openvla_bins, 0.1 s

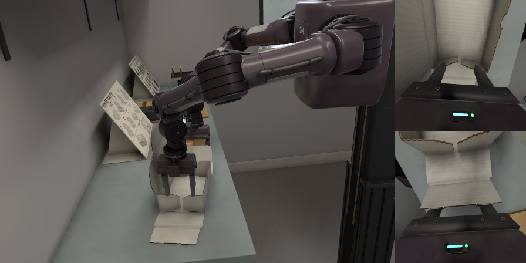R -3 95 1301, 6 96 26, -98 2 17, 80. L -52 185 993, 9 92 38, 99 -2 -17, 70. Base. Camera 1476, -8 -92 -38

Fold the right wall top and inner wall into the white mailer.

127 134 124 122 128 130 186 128 128 128 128 128 128 162 128 128 128
